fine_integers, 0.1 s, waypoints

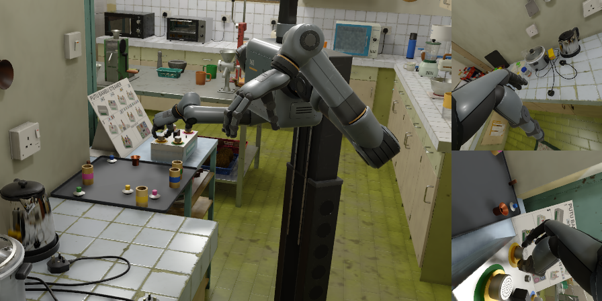R 299 -557 109, -7 -53 -85, 96 -26 8, 16, tips 16 23 123, 25 66 125, 6 45 63, -14 42 57. L 381 472 457, 0 0 -100, -100 0 0, 96, tips 17 13 122, 29 -106 123, 6 -107 125, -18 -107 121. Base. Camera 879 1476 791, -38 -87 -33, -92 38 5
29887,-55678,10942,21524,16080,-5408,1589,1628,2325,12334,2524,6620,12521,560,4509,6308,-1351,4247,5688,38103,47162,45749,22212,-22214,2,9600,1685,1264,12196,2906,-10598,12349,560,-10691,12459,-1799,-10702,12099,0,0,0

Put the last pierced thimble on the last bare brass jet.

29880,-55710,10992,21519,16072,-5406,2807,1728,1525,12334,2624,7620,12521,560,4309,7008,-1352,4147,6088,38091,47178,45751,22213,-22215,1,9600,1685,1264,12196,2906,-10598,12349,560,-10691,12459,-1799,-10702,12099,0,-1,-1
